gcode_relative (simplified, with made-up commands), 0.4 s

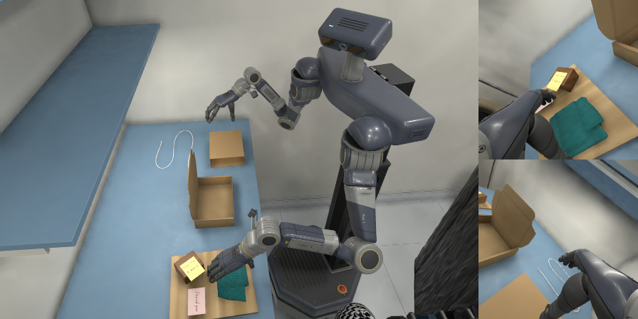R 410 -353 219, 25 4 -97, 95 16 25, 96, tips 15 -12 123, 21 106 124, 4 106 125, -13 107 122, -28 104 102. L 511 289 70, 0 0 -100, -100 9 0, 96, tips 15 21 118, 21 -115 119, 4 -116 120, -13 -116 116, -28 -113 96. Base. Camera 576 809 1026, -15 -73 -67, -97 23 -3

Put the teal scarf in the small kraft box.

T2 G91 G1 X1.1 Y-0.2 Z-39.4
